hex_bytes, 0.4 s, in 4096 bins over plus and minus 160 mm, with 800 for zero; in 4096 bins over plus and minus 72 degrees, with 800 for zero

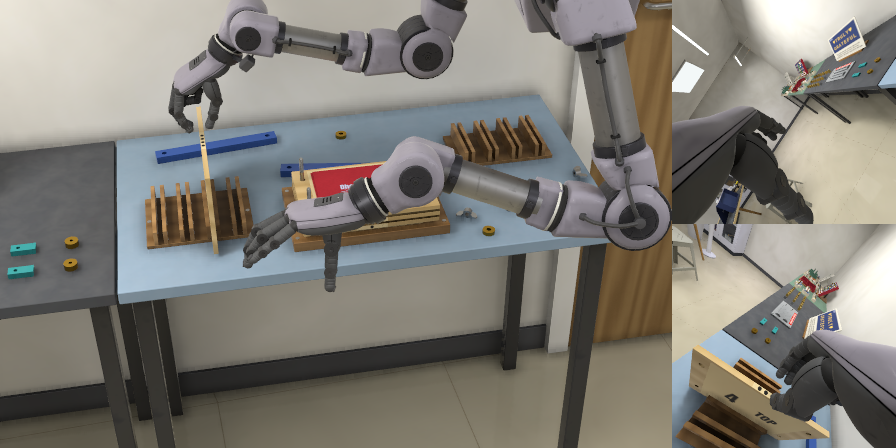R -284 1048 1764, -1 100 0, -99 -1 -16, 21, tips 15 29 124, 22 65 125, 5 64 125, -11 40 66, -27 38 59. L -90 954 1205, -39 89 -25, 92 36 -15, 96, tips 15 12 123, 26 -105 124, 5 -106 125, -16 -106 122, -40 -102 103. Base. Camera 1264, -2 59 81, 100 3 0

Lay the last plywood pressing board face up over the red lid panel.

7F87E69C080D80980DC82800800800800800800800800800800800800800800800800800800800800800000800800800800800800800800800800800800800800800800800800
